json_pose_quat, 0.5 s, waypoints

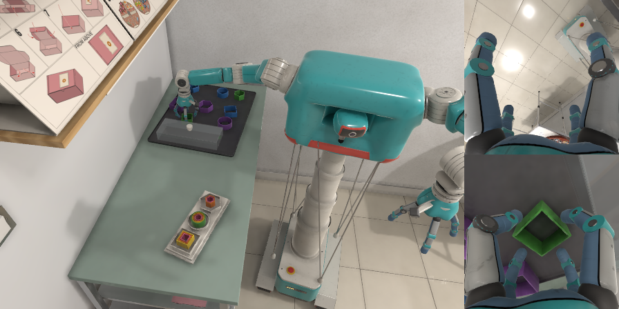R -145 -746 893, 1 1 -100, 35 -94 0, 66, tips 0 -40 124, 40 0 124, 0 40 124, -40 0 124. L 473 213 1224, 0 0 -100, 0 -100 0, 126, tips 0 73 123, 73 0 123, 0 -73 123, -73 0 123. Base. Camera 1078 -105 1929, -69 -22 -69, -31 95 1
{"right": {"position": [-0.145, -0.746, 0.893], "rotation": [0.002, -0.984, -0.180, -0.005], "gripper": 0.066, "thumb": [0.000, -0.040, 0.124], "index": [0.040, 0.000, 0.124], "middle": [0.000, 0.040, 0.124], "ring": [-0.040, 0.000, 0.124]}, "left": {"position": [0.473, 0.213, 1.224], "rotation": [0.000, 1.000, 0.001, -0.001], "gripper": 0.126, "thumb": [0.000, 0.073, 0.123], "index": [0.073, 0.000, 0.123], "middle": [0.000, -0.073, 0.123], "ring": [-0.073, 0.000, 0.123]}, "base": [0.000, 0.000, 0.000]}

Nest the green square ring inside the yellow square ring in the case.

{"right": {"position": [-0.145, -0.746, 0.882], "rotation": [0.001, -0.984, -0.180, -0.004], "gripper": 0.055, "thumb": [0.000, -0.031, 0.123], "index": [0.032, 0.000, 0.123], "middle": [0.000, 0.032, 0.123], "ring": [-0.031, 0.000, 0.123]}}
